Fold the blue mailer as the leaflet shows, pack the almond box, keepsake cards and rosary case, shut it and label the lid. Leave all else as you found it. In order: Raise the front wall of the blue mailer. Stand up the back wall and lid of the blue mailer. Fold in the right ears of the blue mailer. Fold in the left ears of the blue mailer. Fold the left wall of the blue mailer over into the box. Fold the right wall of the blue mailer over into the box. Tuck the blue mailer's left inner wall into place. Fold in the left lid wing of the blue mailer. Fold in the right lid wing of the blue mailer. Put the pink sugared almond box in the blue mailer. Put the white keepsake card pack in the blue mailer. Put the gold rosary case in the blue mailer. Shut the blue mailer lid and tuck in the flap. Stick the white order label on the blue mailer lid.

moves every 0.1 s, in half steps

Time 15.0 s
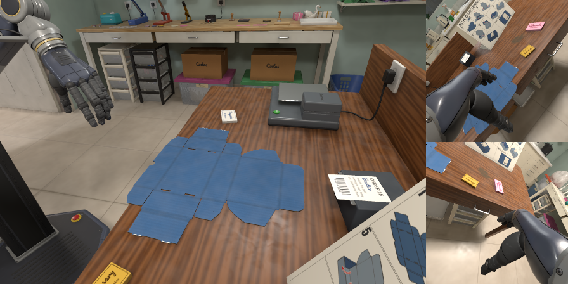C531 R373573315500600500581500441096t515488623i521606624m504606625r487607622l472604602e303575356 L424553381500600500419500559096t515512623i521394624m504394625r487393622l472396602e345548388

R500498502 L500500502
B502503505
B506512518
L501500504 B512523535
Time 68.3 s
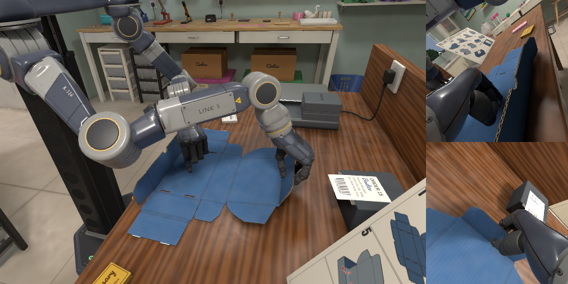C531 R541596373483598503597518485000t516543623i522556625m504555624r487553622l473554609e451555353 L480603392509593465475536590000t521456580i517452625m506456574r490460566l478461559e465582509

R496480499498500498500l500499500
R492458501499500496500
R487446502501500496500
R486442501501500496500e497484481
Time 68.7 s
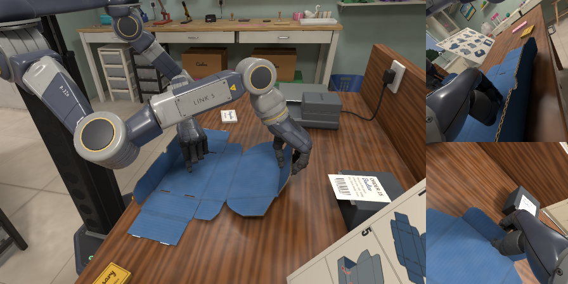C531 R539586374485599502598515485000t516543623i522556625m504555624r487552622l473554609e450553352 L480603392509593465475536590000t521456580i517452625m506456574r490460566l478461559e465582509

R481440503499500494500e496484479
R475438506499500494500e493486481
R470436507499502494500
R466436506499500494500
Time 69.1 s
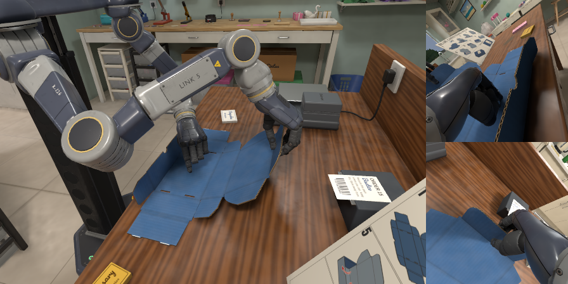C531 R533574376490599501598510485000t516542623i522556625m504554623r488552622l473554609e448551347 L480603392509593465475536590000t521456580i517452625m506456574r490460566l478461559e466582509

R462438507501500494500
R458442509501500494500
R454444510499500494500
R451448512499500494500
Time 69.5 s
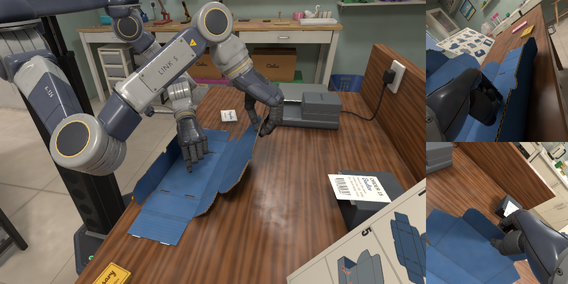C531 R523563379494600501599506485000t516542624i522555625m504554623r488552621l473553609e446550344 L480603392509593465475536590000t521456580i517452625m506456574r490460566l478461559e466582509

R449450511499500494500e491488484
R451454512499502494500e493488484
R471468505
R492480501500500498500 Li500500499
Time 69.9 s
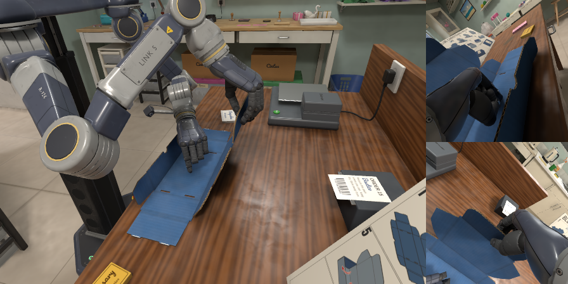C531 R514557381497600500599503484000t516542624i522555625m504554623r488551621l473553609e443550341 L480603392509593465475536590000t521456580i517452625m506456574r490460566l478461559e466582509

hold
hold
Li500497501
R506486499 L500538502i501504499 B499499500
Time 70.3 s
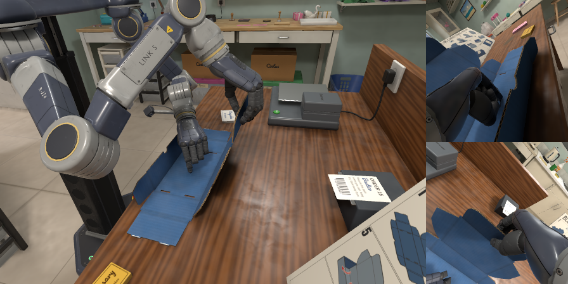C531 R514557381496600500599504485000t516542624i522555625m504554623r488551621l473553609e443550341 L480603392509593465475536590000t521456580i517451624m506456574r490460566l478461559e466582509

R508486499 L504538503i501506499 B498499500
R510486502 L506538503i501507498 B497498500
R512486502 L507538505i501505498 B496497500
R516486503t501526487 L509538508i501507497 B495496500
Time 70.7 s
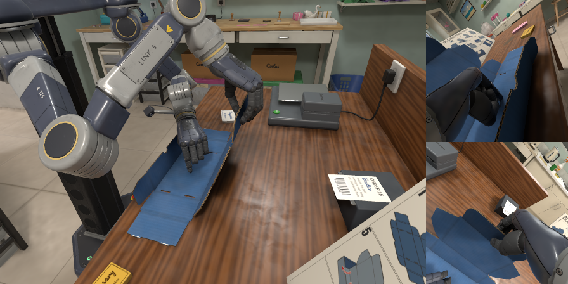C531 R514557381496600500599504485000t516542624i522555625m504554623r488551621l473553609e443549341 L480603392509593465475536590000t521456580i517452624m506456574r490460566l478461559e465582509

R517486505 L513538508e508492503 B495496499
R521486506 L515538509i501507497e509490504 B494495499
R523486506 L516538511i501507497e507492505 B492494499
R523486508 L520538512i501508497e507494505 B491493500
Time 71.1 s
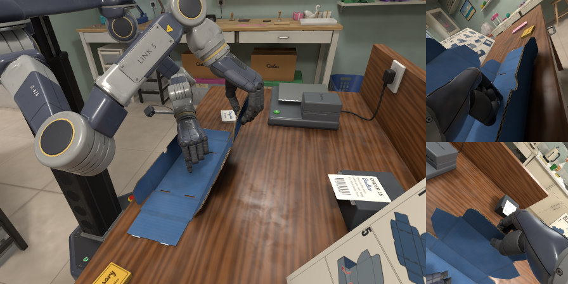C531 R514557381496600500599504484000t516542624i522555625m504554623r488551621l473553609e441548341 L480603392508593465476536590000t521456580i517453624m506456574r490460566l478461559e464579510

R525486509 L520538514e509492506 B491493499
R529486509 L522538514i502509496e509490508 B490493499
R531486510 L524538512e509490506 B489492499
R530486512501498496500 L526538515e511488506 B488491499
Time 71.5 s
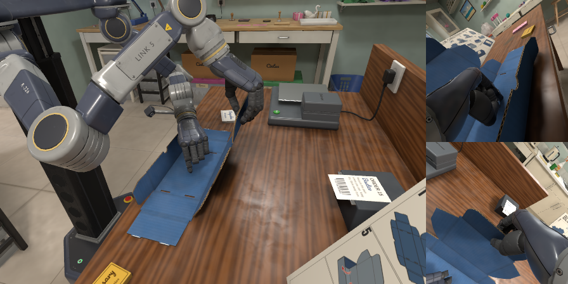C531 R514557381496600500599504484000t516542624i522555625m504554623r488551621l473553609e439546342 L481603392509593465476536590000t521456580i518454624m506456574r490460566l478461559e461576510

R532486512 L523538516e511488508 B488491499
R532486512 L523540516e511488508 B488491499
R534486512 L523540516508500501500i501509496e511488506 B488490499
R534486514 L525540517i501510495e511486506 B487490499
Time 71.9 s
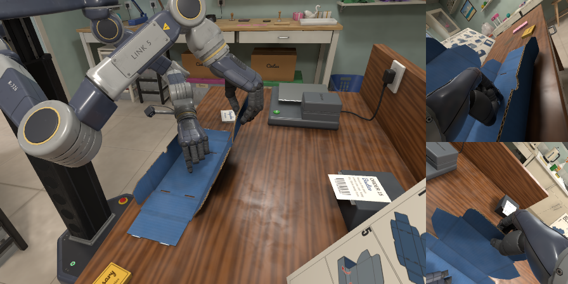C531 R514557381496600500599504485000t516542624i522555625m504554623r488551621l473553609e436544343 L481603392509593464475537590000t521456580i519454624m506456574r490460566l478461559e458573510

R534486512 L525540517510500502500i501510495e511486504 B487490499
R534486514 L523540516i501511495e511486504 B487490499
R534486514t500526487m501497498r501496498 L523540518e511486504 B487490499
R534486512 L523540518i501511495e511486504 B487491499
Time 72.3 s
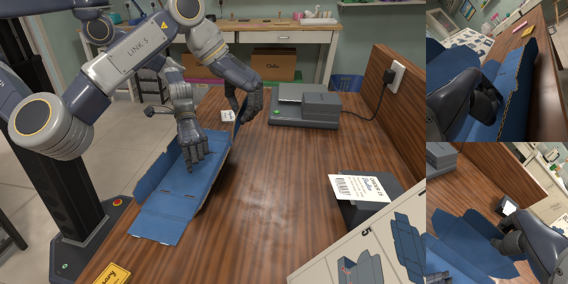C531 R514557381496600501599504484000t516542624i522555625m504554623r488551621l473553609e433541344 L480603392509593465475536590000t521456580i518454624m506456574r490460566l478461559e455568509

R534486512 L525540519i503512494e511486504 B487491499
R534486514 L525540519508500501500e510488502 B488491499
R532486514500498498500 L523540518e508490501 B488491499
R530486512m500497499r500495497 L523540518i503513494e508490499 B489491499
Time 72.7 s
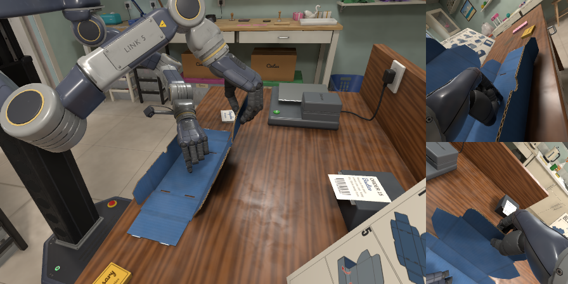C531 R514557381496600501599504485000t516542624i522555625m505554623r488551621l473553609e430538347 L480603391509593465475536590000t521456580i518455624m506456574r490460566l478461559e451564508

R528486511 L519540518510500502500i503513494e506492499 B489492499
R529486509 L518540515e505494497 B490492499
R527486509 L518540515i502511495e505496497 B491493499
R523486508 L514540515i502510495e503500496 B492493500
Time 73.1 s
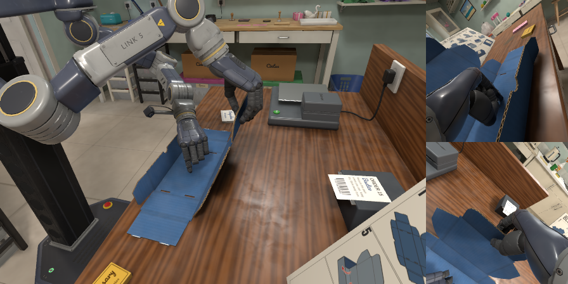C531 R514557381496600501599504485000t516542624i522555625m504554623r487551621l473553609e427535349 L481603391509593465475536590000t521456580i518455624m506456574r490460566l478461559e447561507

R521486508 L512540514508500501500e503500496 B492494500
R519486507 L510540512e501502496 B493495499
R517486507 L508540512i502512494 B494496499
R515488505 L506540511i503512494 B495496500
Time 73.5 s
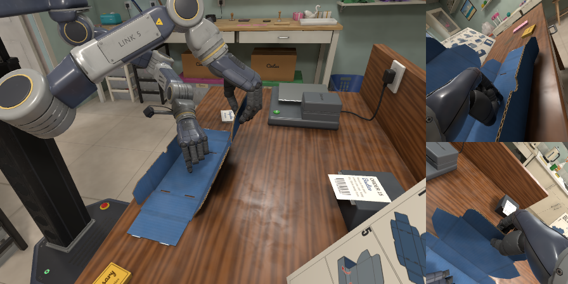C531 R514557381496600501599504485000t516542624i522555625m504554623r487551621l473553609e425533351 L481603392509593465475536590000t521456580i518454624m506456574r490460566l478461559e444560506

R514488502 L503540509i503513494 B496497500
R510488502 L501540508i503513494 B497498500
R508488501
L495540507i502510495
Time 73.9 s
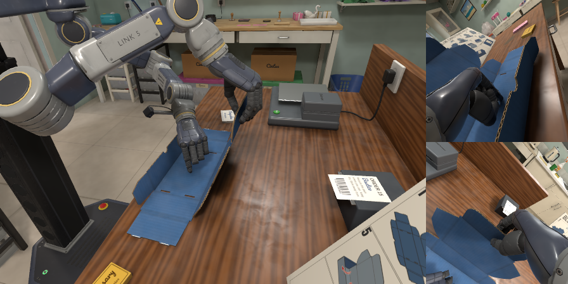C531 R514557381496600501599504484000t516542624i522555625m504554623r487551621l473553609e424533352 L480603392509593465475536590000t521456580i518455624m506456574r490460566l478461559e443560505

hold
Li502510495
Li502511495
Li503512494
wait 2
R500500500500500500500 L499518496504502501500i503513494
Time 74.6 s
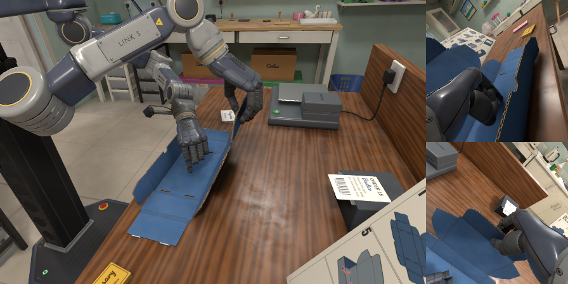C531 R514557381496600500599504485000t516542624i522555625m504554623r487551621l473553609e424533352 L481603391509593465475536590000t521456580i518455623m506456574r490460566l478461559e443560505

R496498501 L499534494508504501500
R473484503499500494500 L497538495
R448472507499502486500 Li502508495
R439472509497502481500 L493538505508502501500i502508496
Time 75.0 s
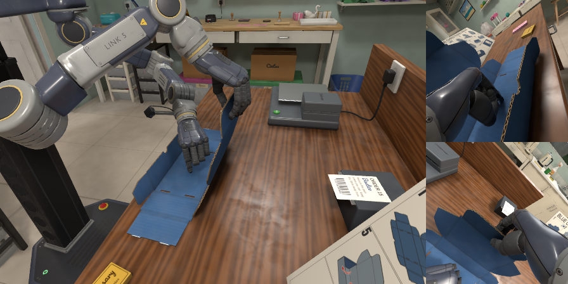C531 R507555383503600500599497484000t516542624i522555625m504554623r487551620l473553609e422536347 L481603390509593465476536590000t521456580i519460621m506456574r490460566l478461559e444560504

R438474507498502479500 Li502507496
R435470509496502477500e472528462 Li501506497
R435474511496502475500e472526464
R439482511497500473500e471530470 Li501506497
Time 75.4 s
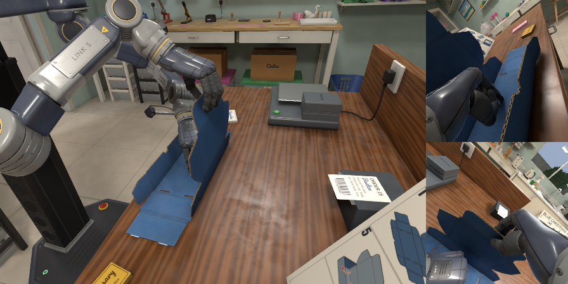C531 R493552387521598496596479484000t516542624i522555625m504554623r487551620l473553609e415544339 L481603390509594466476535590000t521456580i519458622m506456574r490460566l478461559e444560504

R441488510496500475500e472534477 Li500505497
R443492510496502475500t500525488i498484493m500496498e473532481 Li500505497
R443496510496502475500e473532483
R445498510496500477500e473530483 Li501504498
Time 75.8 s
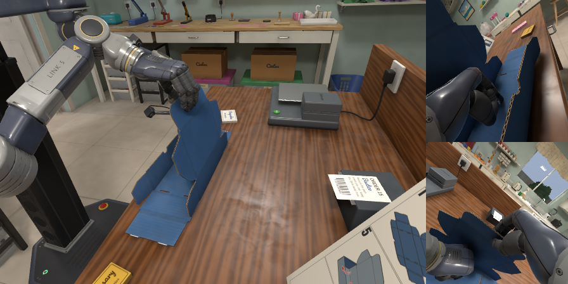C531 R482553390539592493591460485000t516542624i523555625m504554623r487551620l473553609e408553335 L481603390509594466476535590000t521456580i519458622m506456574r490460566l478461559e444560503

R450498509498500479500e474528487
R467494504499500486500t499526487i497482492m500495497l500499500e485516493 Li500505498
Re496504497 L495540503
R492490499 Ll500501501
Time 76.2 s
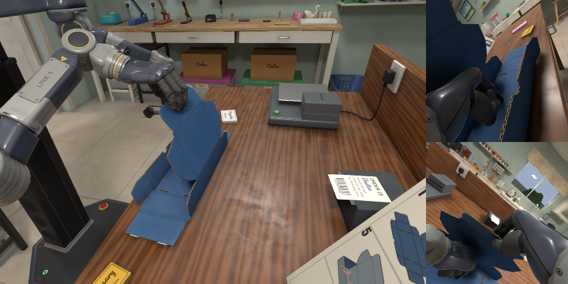C531 R478554391547588492587453486000t515542624i521556625m504554623r487551621l473553609e404557334 L481602390510593465476536590000t521456580i518459622m506456574r490460566l478461559e444560504

Rt503528486i498484493m501496498r501498499
L499536506i500503498
L502510523509502504500
R492490499500502498500 L507480542511502504500i500503498e506472525
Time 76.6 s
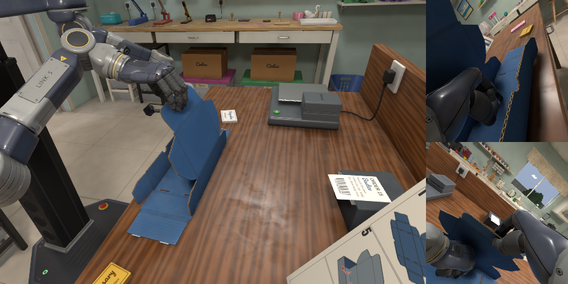C531 R478553391547588493587452486000t516543623i519556625m505555624r488553621l473553609e404557334 L481602393508594468477533591000t521456580i518456623m506456574r490460566l478462560e444559505

R477502502497502491500 L516460560510500502500e502464537
R464518510497500483500 L514450568508500503500i499500500l500499500e494466544
R459526513498500479500i501482492m500495498r500499500 L516452578506500503500i499495503l500499499e486472546
R459528511498500479500 L521458585506502503500e479478547
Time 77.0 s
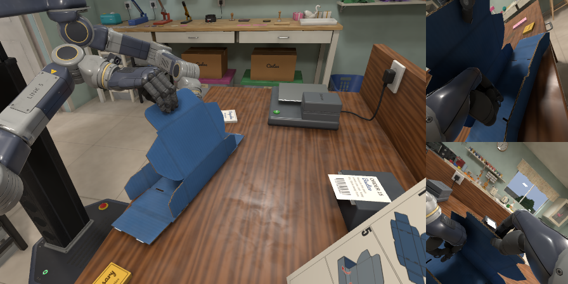C531 R471556393559580490579440486000t517543623i518557625m504554623r488550620l473553609e400562333 L485592409507596473476528593000t521456580i518456623m506456574r490460566l478461560e442553515

R459530511497500481500e461532493 L525466588i499496502e478486543
R459530511497500481500e461530493 L527470588504502501500i499497501e475490540
R459528513498500479500e461528493 L531472589502504500500e476494534
R461526511497500481500e467522494 L533472587e479494527
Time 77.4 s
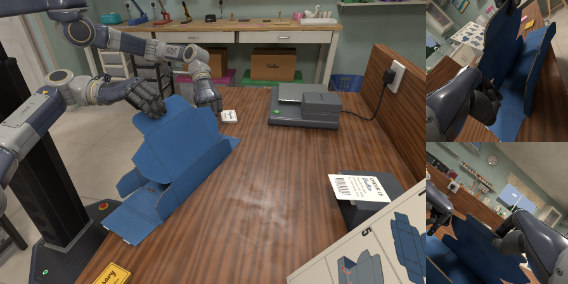C531 R463561395571569488568428488000t516543623i517557625m504554623r488551621l473553609e392568332 L492586429506596475477526594000t521456580i517453624m506456574r490460566l478461559e436550524

R476518508498500489500t501526486i502481492e479512494 L535474575500504500500e493492517
Re495504495 L540474558502506500500
L550472529502510500500
L555470498500512500500
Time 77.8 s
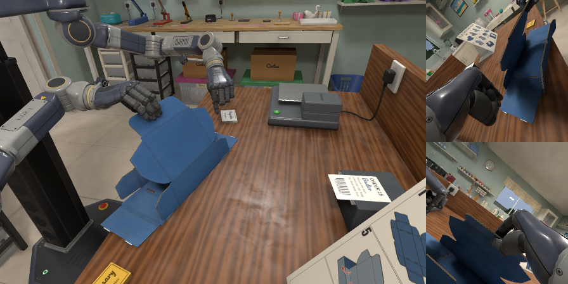C531 R461562396574567487566425489000t516543623i516556625m504554623r488551621l473553609e390569332 L502580439505597474483526595000t521456580i517453624m506456574r490460566l478461559e437547525

L549472466500512500500
L536476446502512500500
L517484430502510500500e547478443
Rt501526486i504480491 L500492419500508500500e535484449
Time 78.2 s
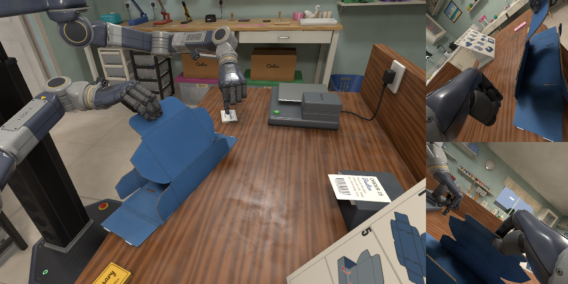C531 R462562396573567487566425489000t516543623i516556625m504554623r488551621l473553609e390569332 L509576426502597475491525596000t521456580i517453624m506456574r490460566l478461559e448543513

L486500410500508500500e530494448
L479502413500508498500e523498453
L485502447
hold
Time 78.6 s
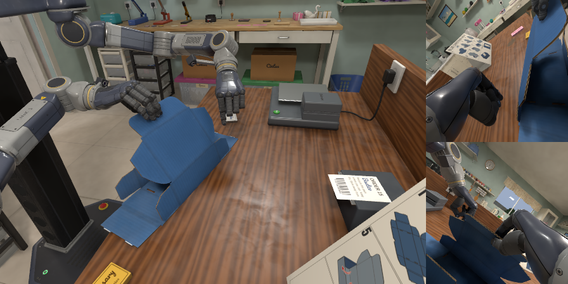C531 R461562396574567487566425489000t515543623i516556625m504554623r488551621l473553609e390569332 L506577411501597475496525597000t521456580i517453624m506456574r490460566l478461559e453541503

hold
hold
R502504498500496500500
R507504497500492500500
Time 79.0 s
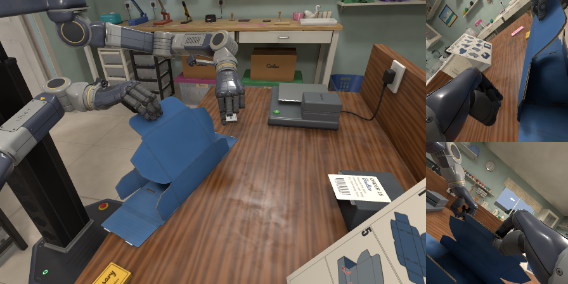C531 R462561396574566488565425490000t515543623i516556625m504554623r488551621l473553609e389569331 L506577412501597474496526597000t521456580i517453624m506456574r490460566l478461559e453541504

R511504498500490502500t500526487
R513506496502488502500
R515504497502486502500
R515504497500486502500
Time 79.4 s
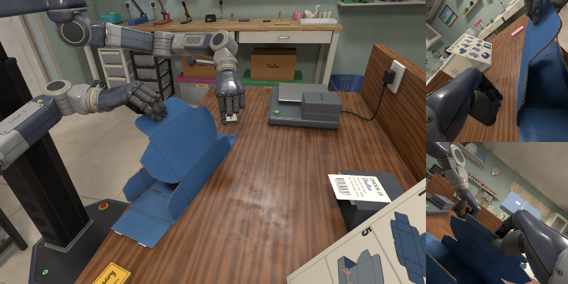C531 R465562395575566495566425496000t515543623i516556625m504554623r488551621l473553609e386566326 L506577412501597474496526597000t521456580i517453624m506456574r490460566l478461559e453542504

R515504497500486500500
R513504496500486500500
R513504496502486502500e488476474
R513502496502486502500e490476476
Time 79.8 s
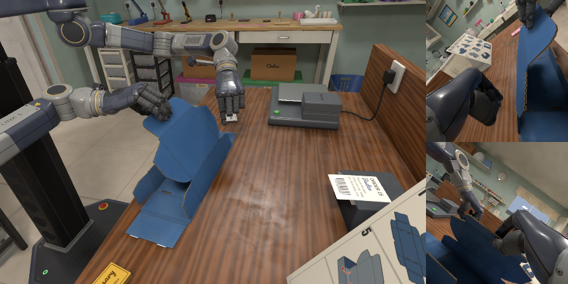C531 R468562395575567503566425503000t515543623i516556625m504554623r488551621l473553609e384562321 L506577412501597474496526597000t521456580i517453624m506456574r490460566l478461559e453542504

R511502496500488502500e491480482 L498498500
R509502497500492502500e492486486
Re497492493
R502504500500498500500
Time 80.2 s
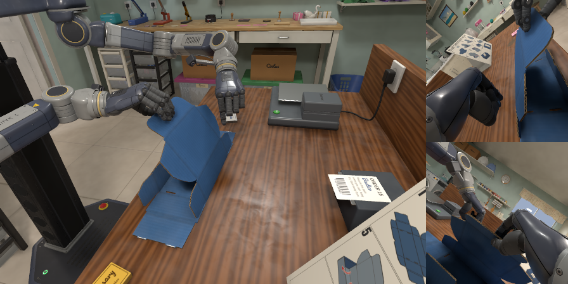C531 R470562394574567507566425506000t515543623i516556625m504554623r488551621l473553609e382559318 L506577412501597475496526597000t521456580i517453624m506456574r490460566l478461559e453541504

hold
hold
L483520471
L468540443
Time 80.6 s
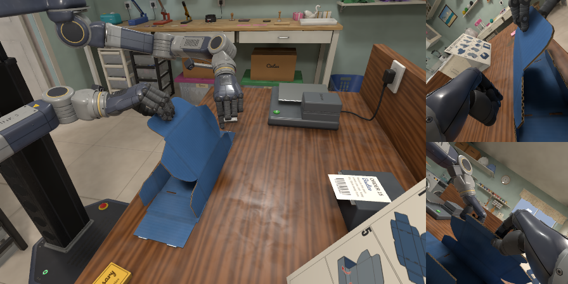C531 R470562395574566507566425507000t515543623i516556625m504554623r488551621l473553609e382559318 L503580407501597475496525597000t521456580i517453624m506456574r490460566l478461559e453543503

L467542445
L480530466e503512482
L499514496e501502494
L518498526e499498504
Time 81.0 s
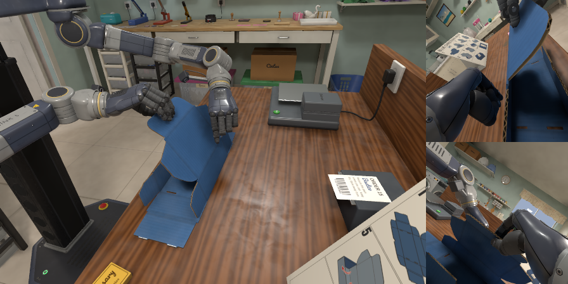C531 R470562395574566507566425507000t515543623i516556625m504554623r488551621l473553609e382559318 L501585402501597475496525597000t521456580i517453624m506456574r490460566l478461559e453546499

L532484550e498494514
R498502500502500502500 L539476566498498500500e496490520
R488502500501500508500 L538474574500494500500e493488525
R480502500502500513500 L533476579500492500500e490488531
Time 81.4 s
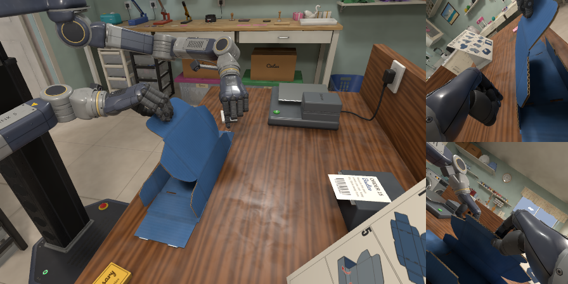C531 R468562395572569507569428506000t515543623i516556625m504554623r488551621l473553609e382558317 L510580417502597474493526596000t521456580i517453624m506456574r490460566l478461559e452544504

R492492497503500517500 L526478584500490500500e485490538
R514480492504500523500 L519478585500486500500e480494543
R532474490503500527500 L517480586500482500500e478494545
R545470488503500527500e544426492 L514484580500484500500e476494540
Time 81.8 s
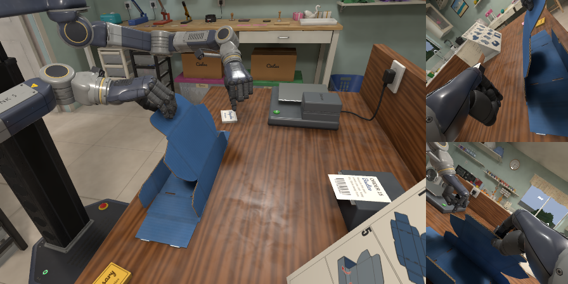C531 R472558393559580509580440504000t515543623i516556625m504555623r488551621l473553609e388548315 L515576436505596474482526595000t521456580i517453624m506456574r490460566l478461559e447542514

R551470485503500527500e541424497 L506490548502490500500
R552472483505500527500e535428500 L499496514
R552474483505500527500e530438503 L498498500500500500500
R548478484504498523500e527444509
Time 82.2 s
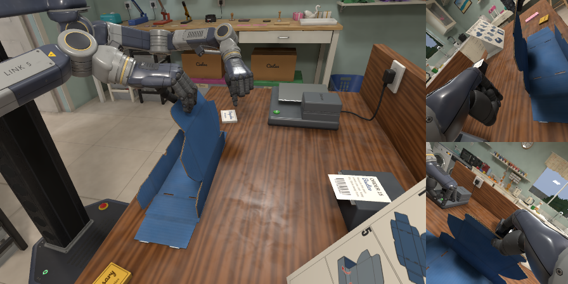C531 R484553389541590512591458502000t515543623i516556625m504554624r488551621l473553609e396533315 L516575440505597475479526594000t521456580i517453624m506456574r490460566l478461559e445541518

R530494493504498513500e515468507
R508502499501500504500
hold
hold
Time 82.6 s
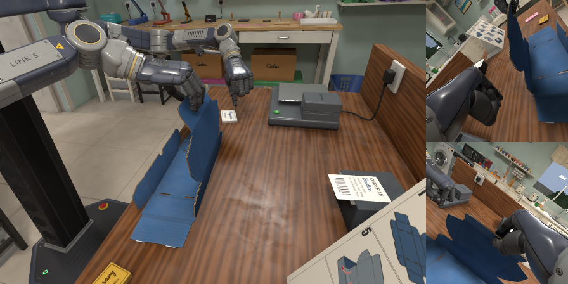C531 R486552388538591513592461502000t514543623i516556625m504554624r488551621l473553609e398528316 L516575440506597475479526594000t521456580i517453624m506456574r490460566l478461559e445541518

Rt501520491i503484494m500496499
Rt500507498i501495499m500499500r500499500
Rt500499500i500501500m500501500r500501500l500501500
Rt500498500i499502500m500502500r500502500l500503500
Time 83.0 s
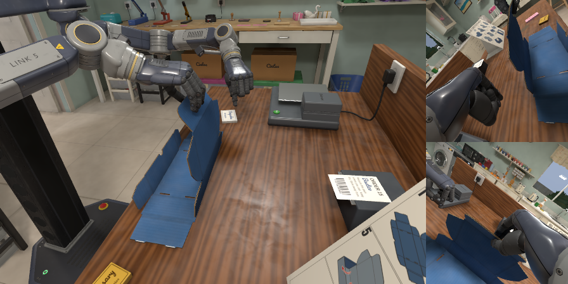C531 R486552388538592513592461502001t515540624i517557625m504556624r487552621l473553609e398528316 L516575440505597475479526594000t521456580i517453624m506456574r490460566l478461559e445541518

Rt500498500i499503500m500503500r500504500l500504500
Rt500497500i499504500m500504500r500505500l500505500
Rt500486500i500511500m500507500r500515500l498514500
Rt500484500i501511500m500512501r500513500l499512501
